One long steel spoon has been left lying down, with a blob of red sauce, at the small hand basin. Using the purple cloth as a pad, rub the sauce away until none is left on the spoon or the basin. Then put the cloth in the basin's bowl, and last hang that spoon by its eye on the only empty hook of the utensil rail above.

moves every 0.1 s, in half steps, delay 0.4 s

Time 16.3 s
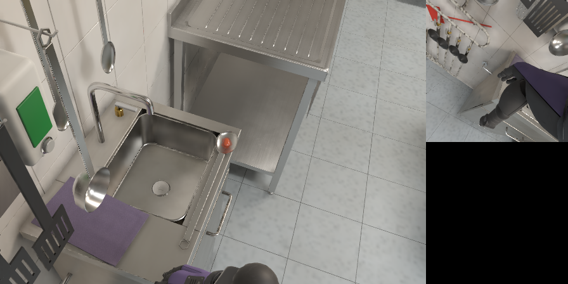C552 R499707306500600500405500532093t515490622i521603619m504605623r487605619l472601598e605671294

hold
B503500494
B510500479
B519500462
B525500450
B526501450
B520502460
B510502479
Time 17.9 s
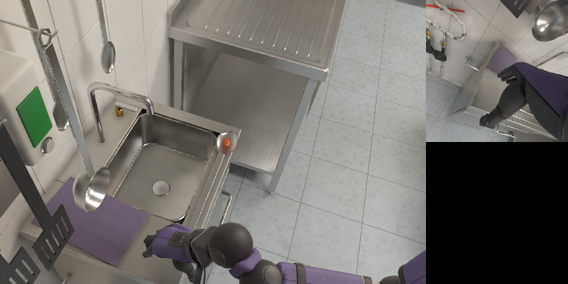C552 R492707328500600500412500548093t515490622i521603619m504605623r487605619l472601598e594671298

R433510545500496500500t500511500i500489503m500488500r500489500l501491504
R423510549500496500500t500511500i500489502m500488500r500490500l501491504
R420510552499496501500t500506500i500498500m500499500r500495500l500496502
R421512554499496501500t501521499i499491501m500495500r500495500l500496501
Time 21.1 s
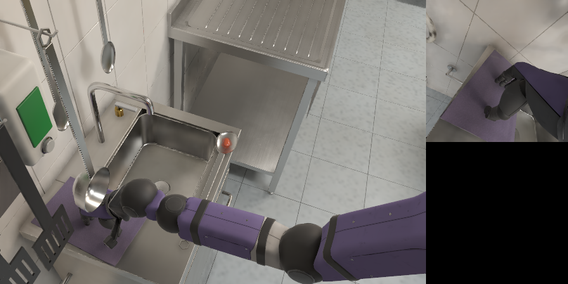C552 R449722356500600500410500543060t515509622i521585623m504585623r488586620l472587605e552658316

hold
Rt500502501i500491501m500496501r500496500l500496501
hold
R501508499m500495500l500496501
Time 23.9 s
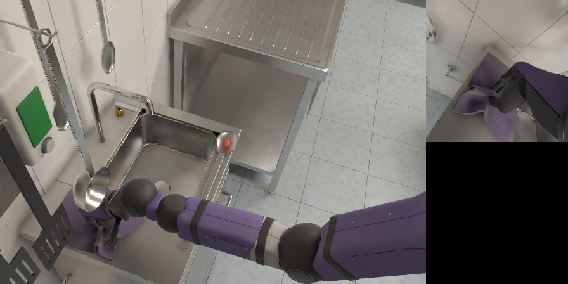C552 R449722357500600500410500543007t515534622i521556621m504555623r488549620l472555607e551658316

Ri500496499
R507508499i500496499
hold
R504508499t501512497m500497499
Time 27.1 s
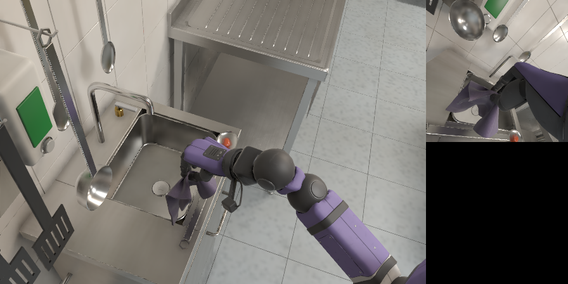C552 R502684373471594520422465552000t514538622i521553621m503552624r488548620l472550606e596671299

R568516585497518497500
R559524587494518494500
R552530592493520493500
R548534593492520491500
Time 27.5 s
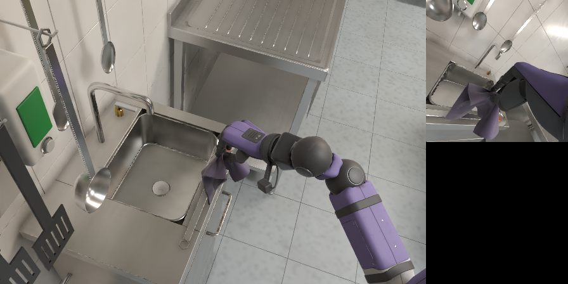C552 R521682387471592525430461560000t514538622i521553621m503552624r488548620l472550606e597671296

R543540591490514490500
R538542588490504487500
R521540566492488486500t508544471m501482490
R508536540490474484500
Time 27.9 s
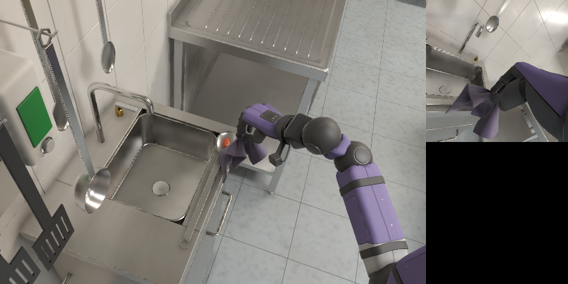C552 R534688406477594524437467571000t514538622i522553621m504553625r488548620l472550606e595671305

R500532523489468486500
R497530520490466487500t508544470
R495530515489466488500
R494528514489466488500
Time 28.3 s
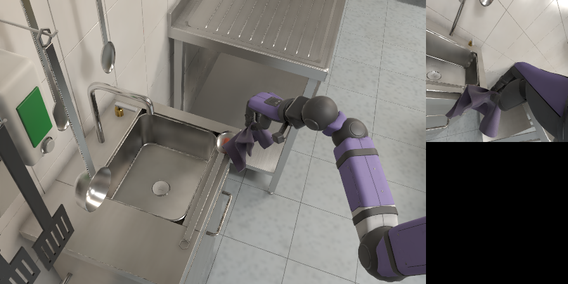C552 R541697422486597517433478571000t514539622i522553621m504553625r488548620l472550606e593669321

R495528515490466487500
R495528513492468489500
R497520511493474490500
R497514506494482494500
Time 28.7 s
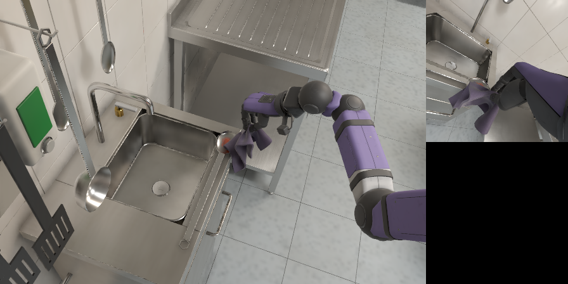C552 R540703425492599507416490553000t515539622i522553621m504552624r488548620l472550606e593662338

R497506503
hold
Rm502483491
hold
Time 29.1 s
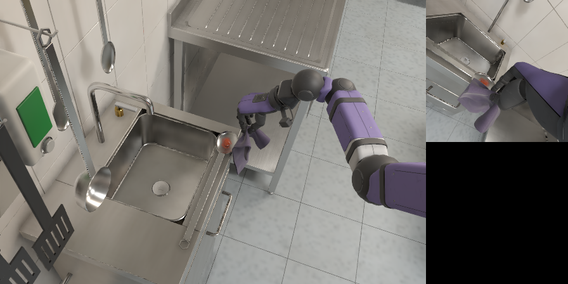C552 R540709428500600501406499534000t515539622i522553621m504552624r488548620l472550606e592654352

hold
hold
hold
Ri497473486
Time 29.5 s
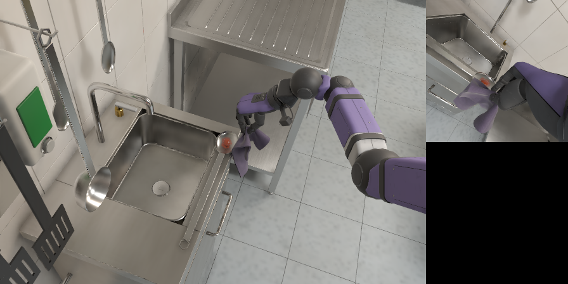C552 R539709428500600500405500532000t515539622i522553621m503551624r488548620l472550606e591652355

hold
hold
hold
hold
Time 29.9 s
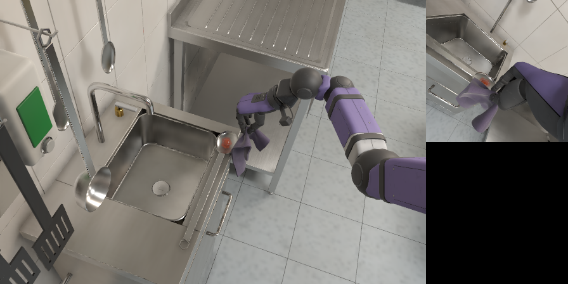C552 R539709428500600500405500533000t515538622i522553621m503551624r488548620l472550606e591652355

hold
hold
hold
hold
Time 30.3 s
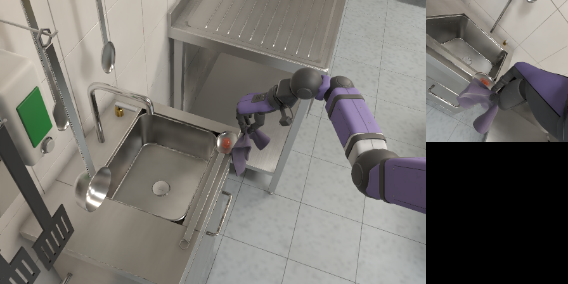C552 R539709428500600500405500533000t515538622i521553621m503551624r488548620l472550606e591652355

hold
hold
hold
hold
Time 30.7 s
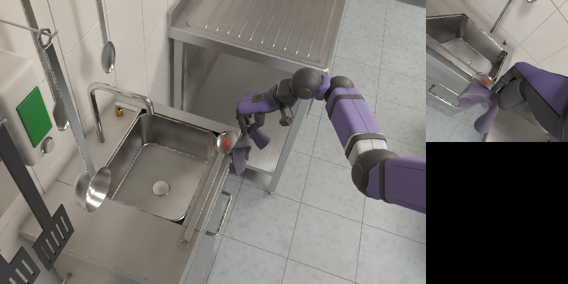C552 R539709428500600500405500533000t515538622i521553621m503551624r488548620l472550606e591652355

hold
hold
R481502510
R461504518
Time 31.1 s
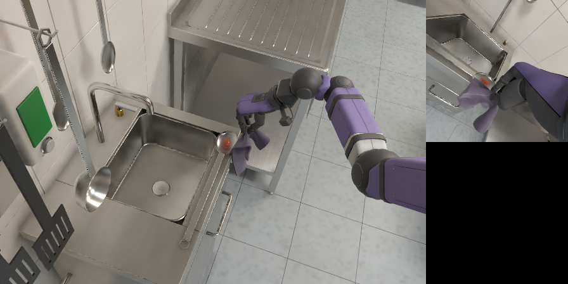C552 R539709428500600500405500533000t515538622i521553621m503551624r488548620l472550606e591652355

R447502523
R450504523501500499500
R454504522501500499500
R463508516
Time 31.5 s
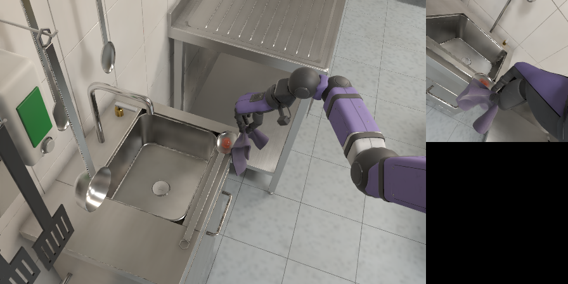C552 R537709429500600500405500533000t515538622i521553621m503551624r488548620l472550606e591652355

R479514509
R491518503
R500516500
R500512500
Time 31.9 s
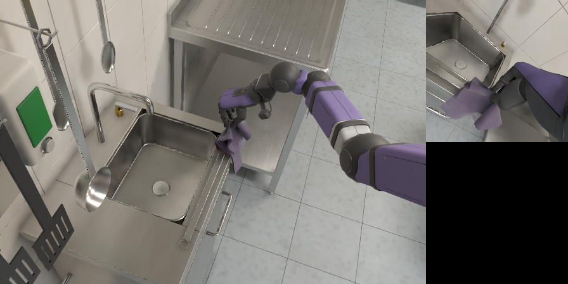C552 R527710434500600500405500532000t515538622i521553621m503551624r488548620l472550606e585647360

R500508497
R499506496
R499504496
hold
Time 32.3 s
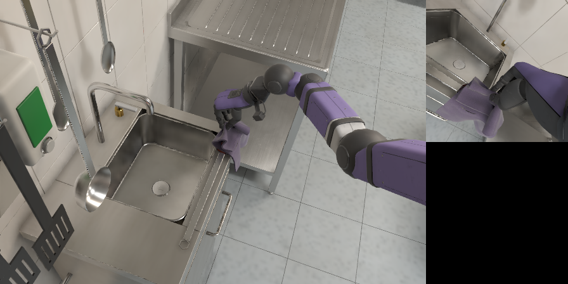C552 R525714435500600500405500533000t515538622i521553621m503551624r488548620l472550606e583646361

R499502496
hold
R499504496
hold
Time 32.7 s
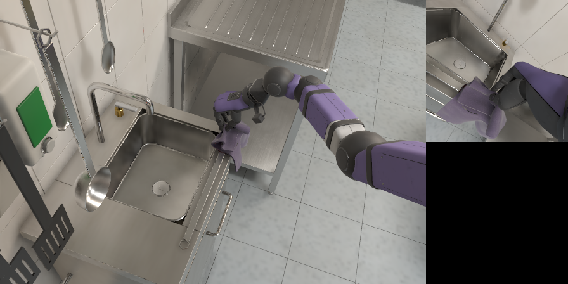C552 R525715434500600500405500533000t515538622i521553621m503551624r488548620l472550606e582646360

R499502496
R500502497
R499504496
hold
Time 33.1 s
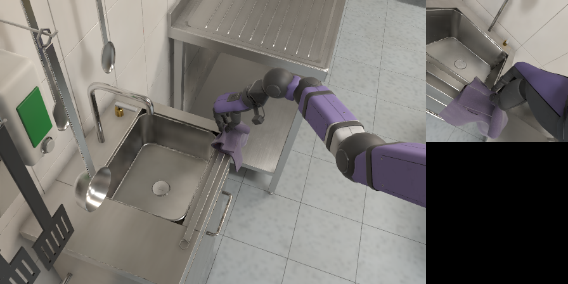C552 R524715434500600500405500533000t515538622i521553621m503551624r488548620l472550606e582647360

R499502496
R500504497
R499504496
R497504497
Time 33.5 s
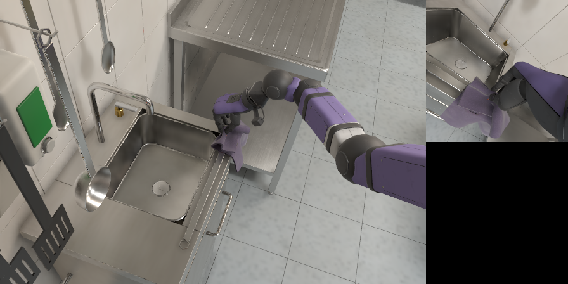C552 R524716433500600500405500533000t515538622i521553621m503551624r488548620l472550606e582648359

R499504496
hold
R500502497
R499502496
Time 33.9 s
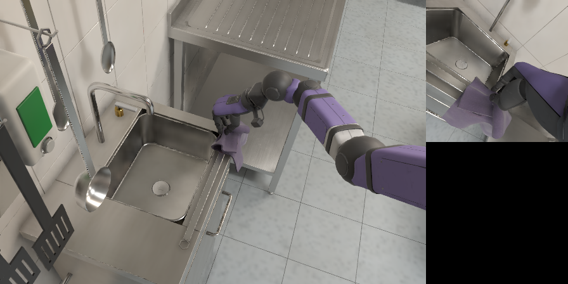C552 R524716432500600500405500533000t515538622i521553621m503551624r488548620l472550606e582648358

R499504496
hold
R499502499
R499504496
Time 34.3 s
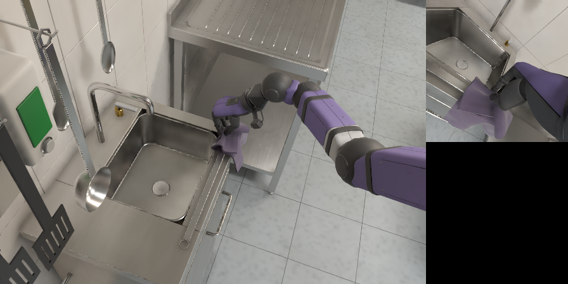C552 R524717432500600500405500533000t515538622i521553621m503551624r488548620l472550606e582649358

R499504496
R499504496
hold
R499504496
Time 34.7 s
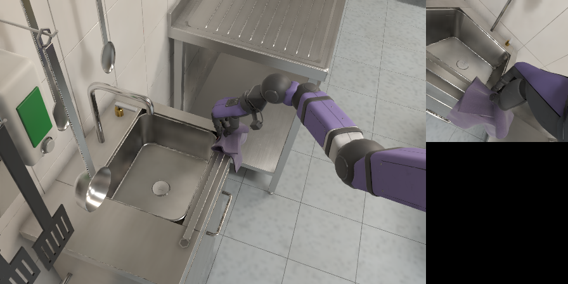C552 R523718431500600500405500533000t515538622i521553621m503551624r488548620l472550606e582649357

hold
hold
hold
hold
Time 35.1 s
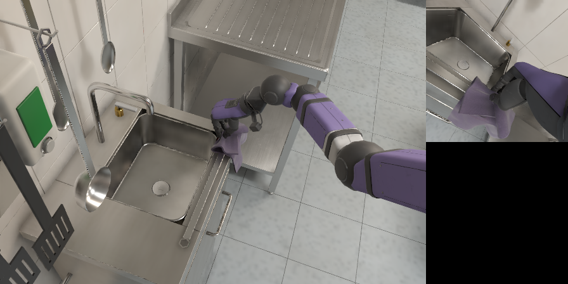C552 R523718431500600500405500533000t515538622i521553621m503551624r488548620l472550606e582650357

hold
hold
hold
hold
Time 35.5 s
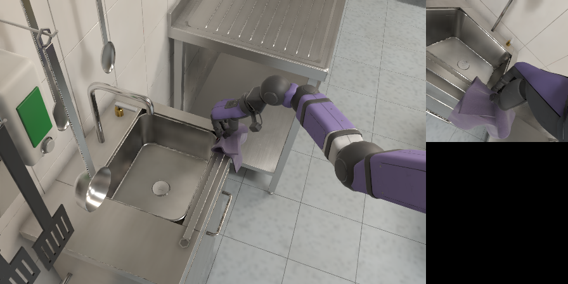C552 R523718430500600500405500533000t515538622i521553621m503551624r488548620l472550606e582650356

hold
hold
hold
R501502499
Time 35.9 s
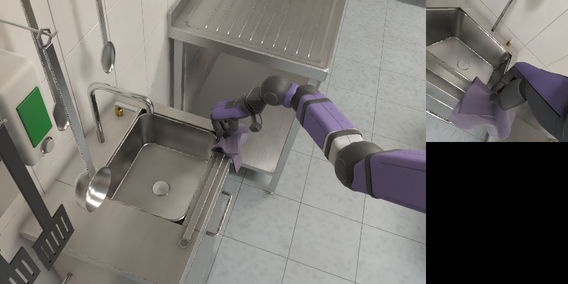C552 R523718430500600500405500533000t515538622i521553621m503551624r488548620l472550606e582650356

R501504499
hold
hold
R497502497
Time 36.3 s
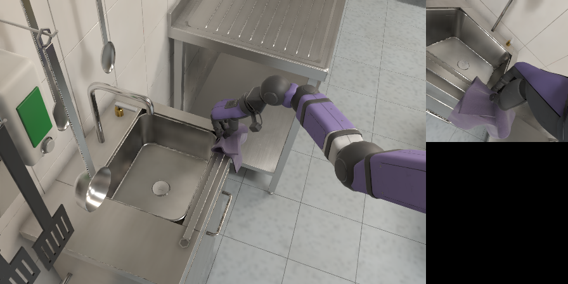C552 R523718430500600500405500533000t515538622i521553621m503551624r488548620l472550606e582650356

R494504494
R493504493
R495504491
R496504490
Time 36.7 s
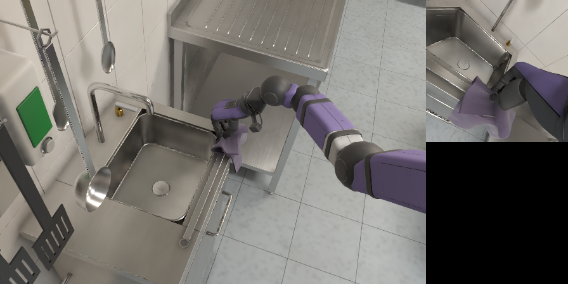C552 R523718430500600500405500533000t515538622i521553621m503551624r488548620l472550606e582650356

R496504490
R499504490
R499504490
R500504489
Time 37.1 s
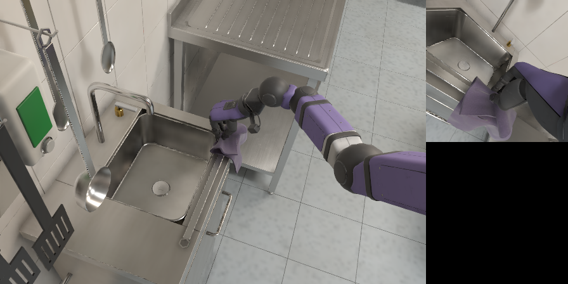C552 R522719429500600500405500533000t515538622i521553621m503551624r488548620l472550606e582650355

R500504489
R502504490
R503504492
R503504492
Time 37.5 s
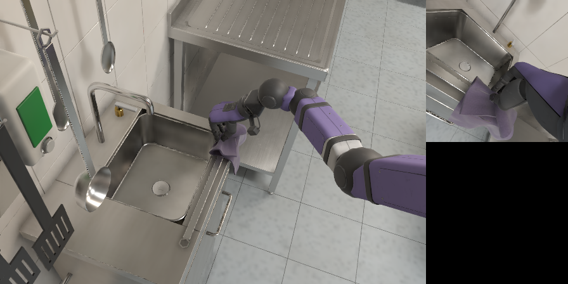C552 R522718428500600500405500533000t515538622i521553621m503551624r488548620l472550606e582652354

R503504492
R504504493
R506504492
R507504493
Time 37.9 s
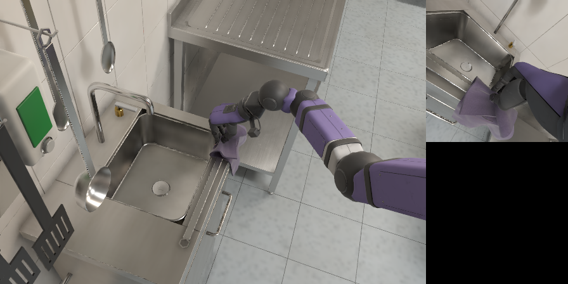C552 R522719426500600500405500533000t515538622i521553621m503551624r488548620l472550606e582653353

R509504495
R509504497
R509504497
R507504499
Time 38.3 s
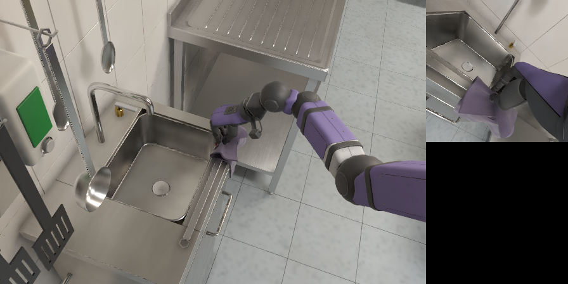C552 R523719425500600500405500533000t515538622i521553621m503551624r488548620l472550606e583654351

R508504500
R507504502
R508504503
R508504503
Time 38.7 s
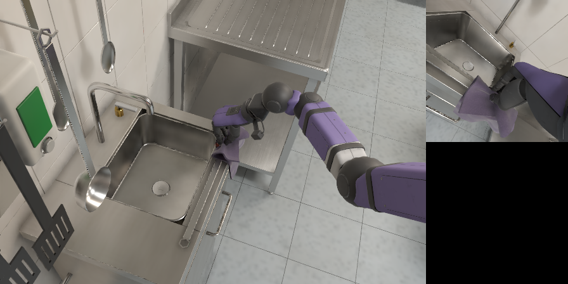C552 R524719425500600500405500532000t515538622i521553621m503551624r488548620l472550606e584654351

R507504504
R506502506
R506502506
R506504506
